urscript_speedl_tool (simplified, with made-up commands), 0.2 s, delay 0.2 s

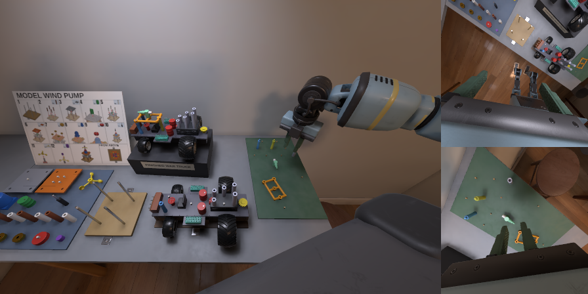R 258 401 406, 3 100 4, 76 0 -65, 26. L -298 73 81, 0 100 0, 94 0 34, 110. Base. Head -20 45. Camera 536, 0 71 71, 100 0 0

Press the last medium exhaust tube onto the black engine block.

right: speedl(in_tool([0.167, 0.010, 0.095, -0.01, -0.07, 0.11]), a=5)
right: rq_move(194)
left: speedl(in_tool([0.000, 0.000, 0.000, 0.00, 0.00, 0.00]), a=5)
left: rq_move(0)
set_base([0.000, 0.000, 0.00])
set_head([0.00, 0.00])
